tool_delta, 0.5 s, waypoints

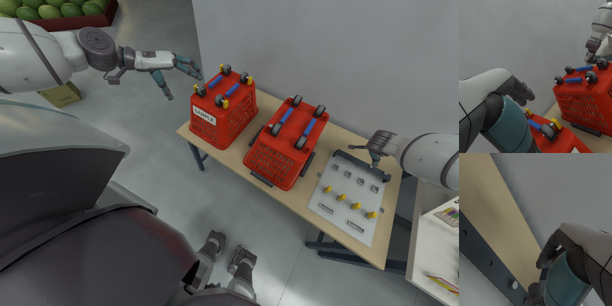R 753 698 353, 46 82 -34, 59 0 80, 15, tips 25 33 133, 26 83 135, 8 54 93. L -179 391 517, 40 91 14, -85 42 -32, 119, tips 21 14 152, 30 -130 154, 6 -130 154. Base. Camera 809, 0 87 49, 100 0 0

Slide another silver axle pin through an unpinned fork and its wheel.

R513500548499500501501t500499500i500500500m500500499 L500501501500500500500i500500500m500500500 B500500500
